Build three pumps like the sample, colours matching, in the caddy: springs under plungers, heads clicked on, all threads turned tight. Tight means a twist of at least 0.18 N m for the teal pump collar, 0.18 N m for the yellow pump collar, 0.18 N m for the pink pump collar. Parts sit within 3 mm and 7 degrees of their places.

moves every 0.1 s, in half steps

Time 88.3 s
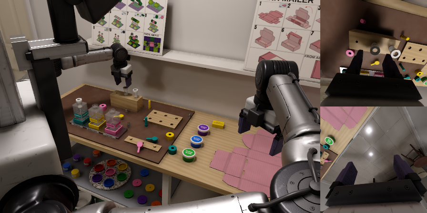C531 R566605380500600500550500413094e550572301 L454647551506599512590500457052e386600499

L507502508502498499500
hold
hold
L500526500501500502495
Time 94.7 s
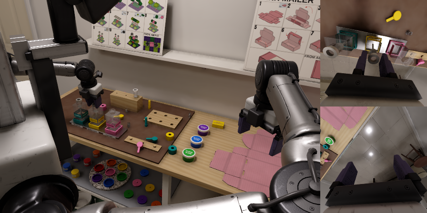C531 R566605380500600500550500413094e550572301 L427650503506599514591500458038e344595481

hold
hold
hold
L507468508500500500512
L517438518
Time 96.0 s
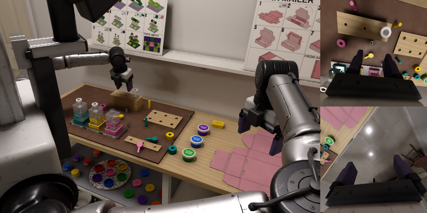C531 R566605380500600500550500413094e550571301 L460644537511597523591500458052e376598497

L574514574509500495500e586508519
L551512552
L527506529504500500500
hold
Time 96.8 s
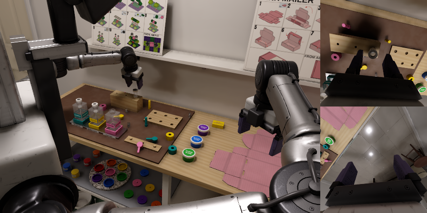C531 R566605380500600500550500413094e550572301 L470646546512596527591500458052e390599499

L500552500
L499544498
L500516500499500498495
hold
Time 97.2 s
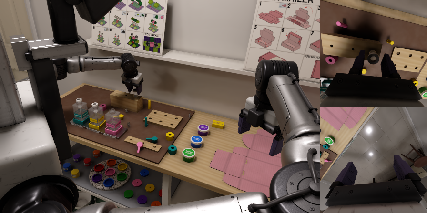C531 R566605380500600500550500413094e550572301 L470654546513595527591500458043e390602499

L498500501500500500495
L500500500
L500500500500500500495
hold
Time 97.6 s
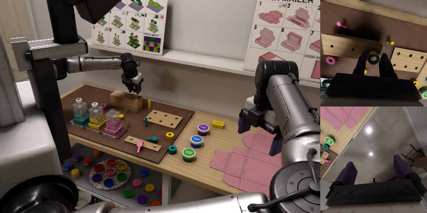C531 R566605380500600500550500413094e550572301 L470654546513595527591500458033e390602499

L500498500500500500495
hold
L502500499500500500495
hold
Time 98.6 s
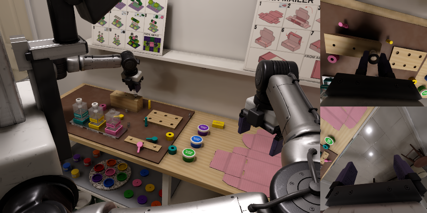C531 R566605380500600500550500413094e550572301 L470649546513595527591500458027e390601499

L500422500
L499426498
L493444483
L483464461
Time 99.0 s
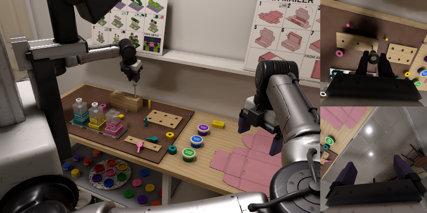C531 R566605380500600500550500413094e550572301 L469636544513595527591500458027e389598499

L471472429
L462470405
L455466388
L454464382
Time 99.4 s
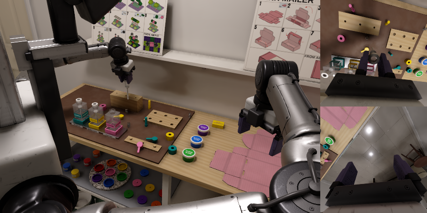C531 R566605380500600500550500413094e550572301 L460629524513595528591500458027e377596497

L453464380
L453468380
L455472388
L461480403
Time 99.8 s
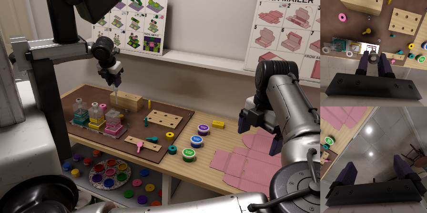C531 R566605380500600500550500413094e550572301 L452623503513595528591500458027e366595493

L473500433
L485520460
L493550483
L497572495
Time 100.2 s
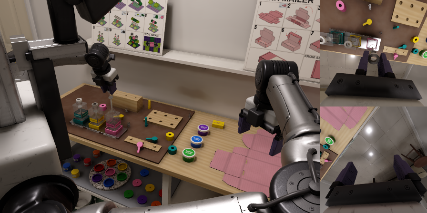C531 R566605380500600500550500413094e550572301 L448629493512595527591500458027e362595492

L500576500
L500562500
L500536500
hold
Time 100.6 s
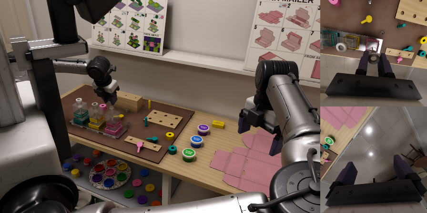C531 R566605380500600500550500413094e550572301 L448640493512595527591500458027e361597491

hold
hold
hold
L502504499
L502506499
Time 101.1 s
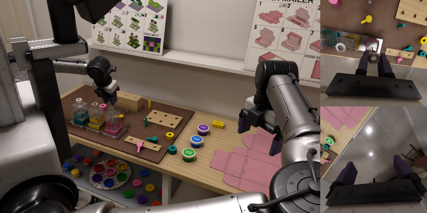C531 R566605380500600500550500413094e550572301 L448640493512595527591500458027e361597491

L502510499
L502514499
L500526500
L500534500
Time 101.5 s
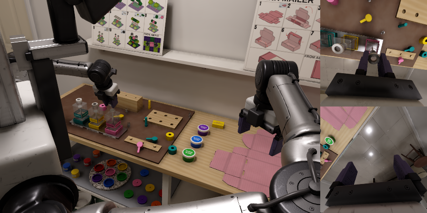C531 R566605380500600500550500413094e550572301 L448643493512595527591500458027e361597491

L500538500
L500536500
L500524500
L500508500
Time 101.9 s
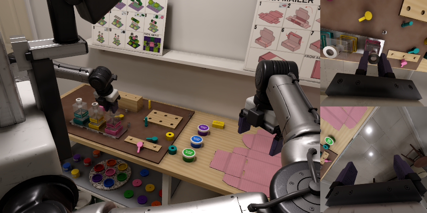C531 R566605380500600500550500413094e550572301 L448650493512595527591500458027e362598492

hold
hold
L500500500500500500513
hold
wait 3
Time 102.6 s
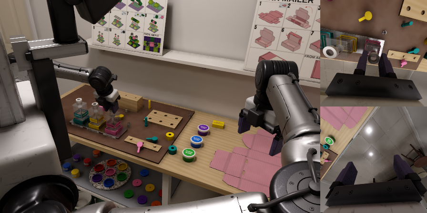C531 R566605380500600500550500413094e550572301 L448650493512595527591500458035e362598492

hold
hold
hold
L503472505498500501500
L508448511496500502500
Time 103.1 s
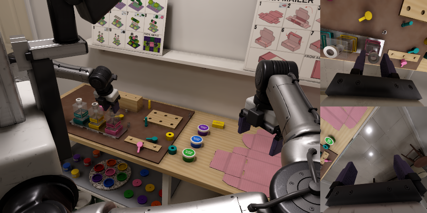C531 R566605380500600500550500413094e550572301 L448650493512596527591500458040e362598492

L516462530490500503497
L522498549487500505500
L523532576486500508500
L520554596484500509500
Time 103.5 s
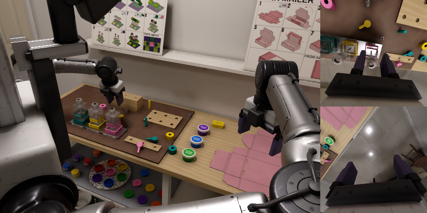C531 R566605380500600500550500413094e550572301 L452646503509598519591500458037e367598494

L518568609483500507500
L517574611483500507500
L515574608484500509500
L513574600486500508500
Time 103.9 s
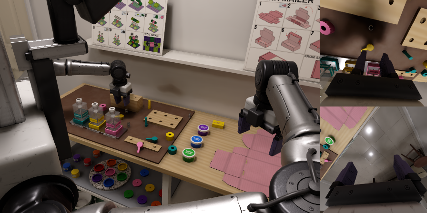C531 R566605380500600500550500413094e550572301 L456659523504600507591500458037e378603497

L512564576489500506500
L506552549493500504500
L503532523e524506503
L500512509
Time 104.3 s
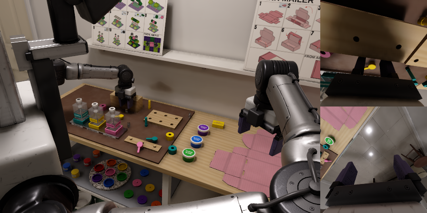C531 R566605380500600500550500413094e550572301 L458671537500600499591500458037e388607498

hold
hold
L500524500500500500495
L500546500
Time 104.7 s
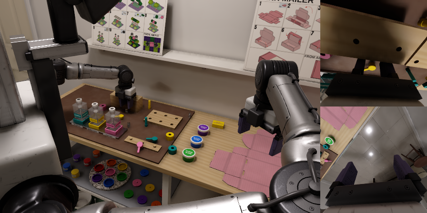C531 R566605380500600500550500413094e550572301 L458672537500600500591500458037e389608499

L500538500
L500514500502500499495
hold
L498500501500500500495
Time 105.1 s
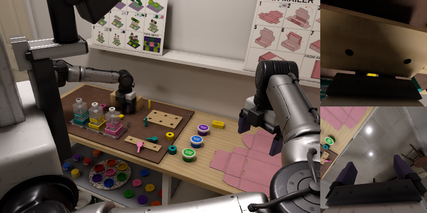C531 R566605380500600500550500413094e550572301 L458678537500600500591500458027e389609498

hold
L502500499500500500495
hold
L500500500500500500495
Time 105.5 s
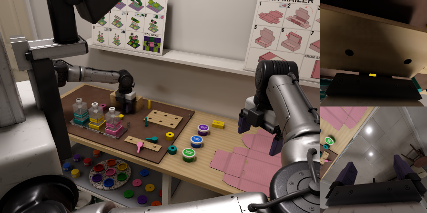C531 R566605380500600500550500413094e550572301 L458678537500600500591500458017e390609498

hold
L500500500500500500496
L500500500
hold
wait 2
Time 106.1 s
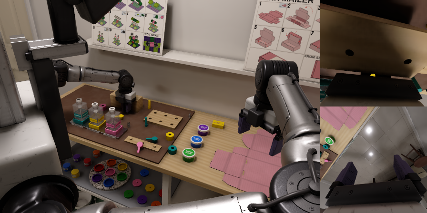C531 R566605380500600500550500413094e550572301 L458678537500600500591500458012e390609498

L493480495
L481460490
L457442480
L437436468
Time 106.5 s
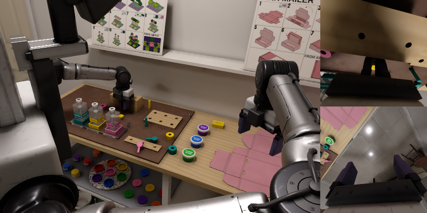C531 R566605380500600500550500413094e550572301 L454671535500600501591500457012e383606498

L421430459
L413428456
L408426457
L406428458
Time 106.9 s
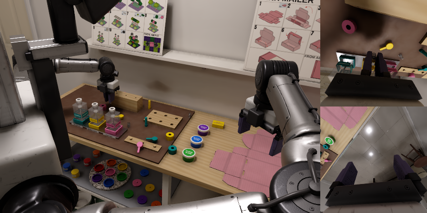C531 R566605380500600500550500413094e550572301 L436656527500600501591500458012e363599492

L404432457
L401440456e405476442
L402456458e411482437
L407472459e420486437
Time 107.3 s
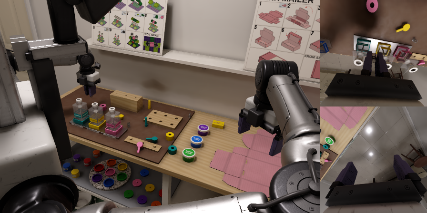C531 R566605380500600500550500413094e550572301 L416644518500600501591500458012e344593481

L429492470
L455504481
L479508491
hold
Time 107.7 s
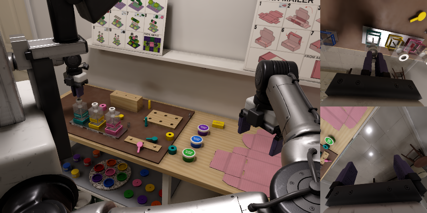C531 R566605380500600500550500413094e550572301 L406643513500600500591500458012e335591473

hold
hold
L498504501
L498506501
L498506501
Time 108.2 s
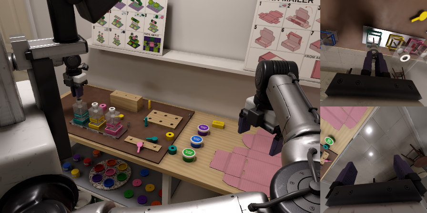C531 R566605380500600500550500413094e550572301 L405644513500600500591500458012e335591473

hold
hold
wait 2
L503500501
hold
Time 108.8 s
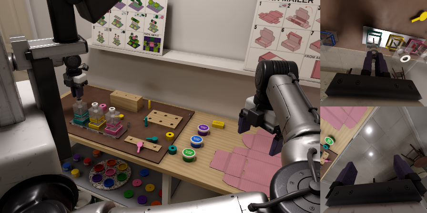C531 R566605380500600500550500413094e550572301 L405645513500600500591500458012e335591473

hold
hold
L497500499
L497502499
hold
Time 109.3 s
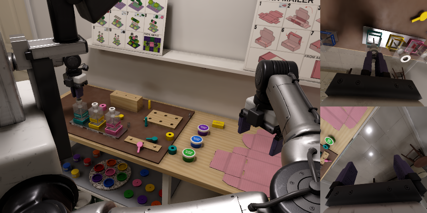C531 R566605380500600500550500413094e550572301 L405645513500600500591500458012e335591473

hold
hold
L500506500
L500512500
L500516500
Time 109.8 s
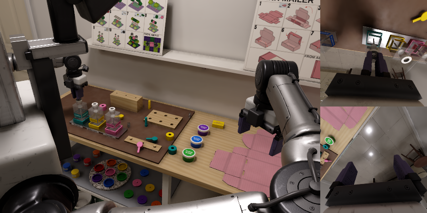C531 R566605380500600500550500413094e550572301 L405646513500600500591500458012e335591473

L500514500
L500510500
hold
L500500500
hold
L500498500500498500513
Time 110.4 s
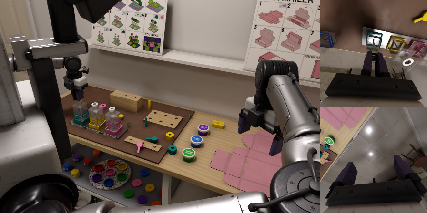C531 R566605380500600500550500413094e550572301 L405648513500600500591500458012e335591473

hold
L500500500500500500500
hold
hold
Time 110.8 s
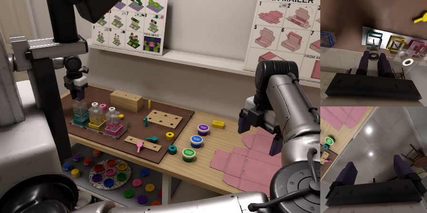C531 R566605380500600500550500413094e550572301 L405648513500600500591500458025e335591473

hold
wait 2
L512486500500500500512
L529474503
L560478506500502500500
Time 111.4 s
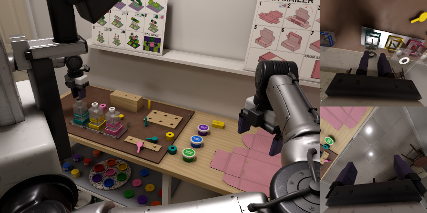C531 R566605380500600500550500413094e550572301 L408645514500600500591500458025e336591474

L589492504
L613506498498502501500
L621518493
L620532487500502500500
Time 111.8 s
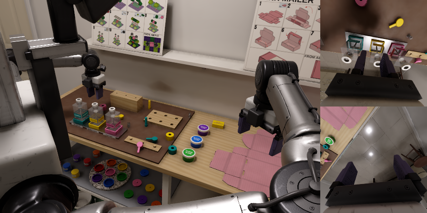C531 R566605380500600500550500413094e550572301 L429646513499600499590500457037e352595487

L617542480
L613554473
L606562470499498498500
L593570470
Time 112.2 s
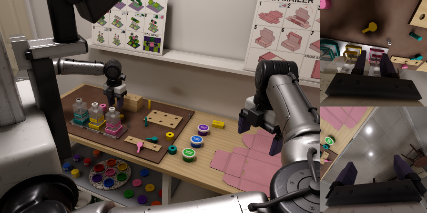C531 R566605380500600500550500413094e550572301 L453656508499600499590500457037e373601495

L578574471502498499500
L550568479502498499500
L524554489e532514505
L506532499
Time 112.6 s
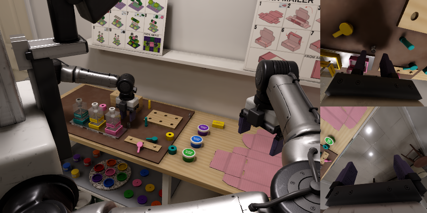C531 R566605380500600500550500413094e550572301 L464670504500600500591500458037e385607498

hold
hold
hold
L498524501500500500495
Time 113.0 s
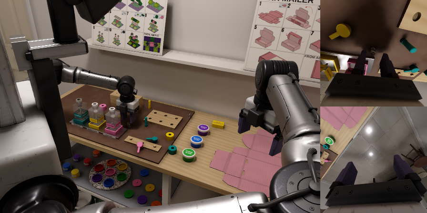C531 R566605380500600500550500413094e550572301 L464672504500600500591500458037e385607498

L499544503
L498538501
hold
L501500502500500500495
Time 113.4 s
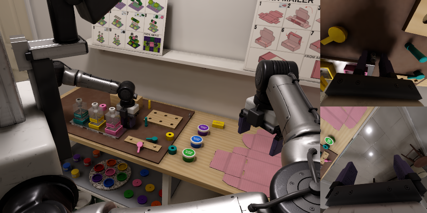C531 R566605380500600500550500413094e550572301 L464678504500600500591500458032e386609498

hold
L500500500500500500495
hold
L500500500500500500495
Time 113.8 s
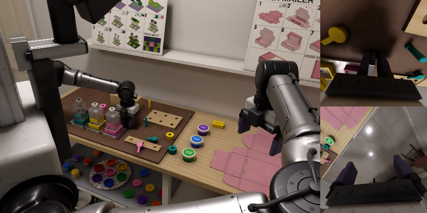C531 R566605380500600500550500413094e550572301 L464678504500600500591500458018e386609498

hold
L500498500500500500495
hold
L500500500500500500496
